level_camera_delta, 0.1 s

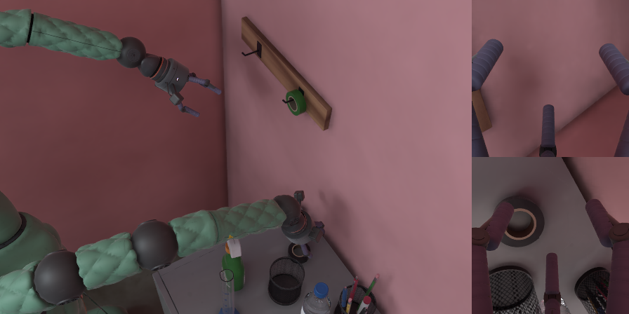R 199 1258 709, 35 92 18, 82 -40 41, 76. L -83 965 986, 75 66 1, -50 59 -63, 95. Camera 2156, -1 78 63, 100 1 0

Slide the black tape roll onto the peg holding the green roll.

R492504509501476499514 L500500500500500500500
